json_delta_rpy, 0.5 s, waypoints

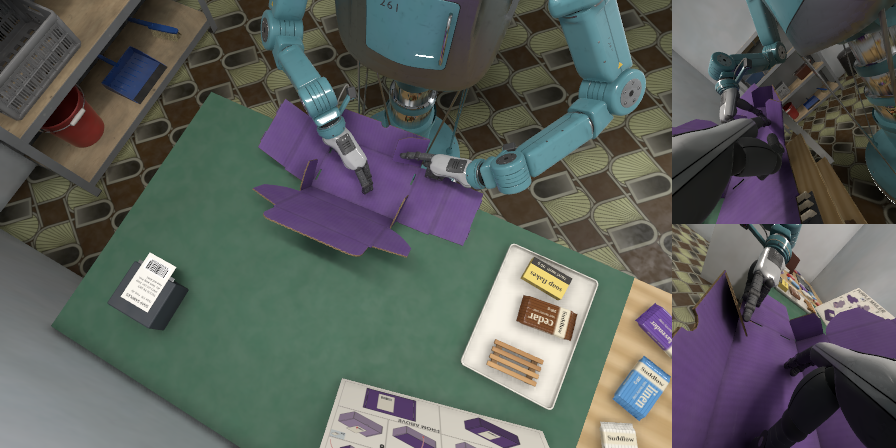R 390 -18 867, 2 2 -100, 53 84 3, 96, tips 15 -10 122, 22 106 124, 4 105 125. L 325 169 848, 1 -21 -98, -4 98 -21, 0, tips 26 -84 87, 25 -143 98, 6 -40 64. Base. Camera 790 201 1847, -25 -20 -95, -41 91 -8

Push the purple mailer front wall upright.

{"right": {"position": {"x": -2.0, "y": -2.6, "z": -13.8}, "rotation": {"roll": -1.3, "pitch": 1.5, "yaw": -0.1}, "thumb": {"thumb_x": 0.9, "thumb_y": 2.5, "thumb_z": 0.4}, "index": {"index_x": 0.1, "index_y": 0.0, "index_z": 0.1}, "middle": {"middle_x": -0.9, "middle_y": -0.6, "middle_z": 1.3}}, "left": {"position": {"x": 29.7, "y": 70.7, "z": 25.1}, "rotation": {"roll": 0.1, "pitch": 0.0, "yaw": 10.5}, "thumb": {"thumb_x": 0.0, "thumb_y": -0.1, "thumb_z": -0.2}, "index": {"index_x": 2.8, "index_y": 1.1, "index_z": 1.6}, "middle": {"middle_x": 0.0, "middle_y": 0.1, "middle_z": 0.0}}, "base": {"forward": 0.2, "left": -0.1, "turn_left": 0.0}}
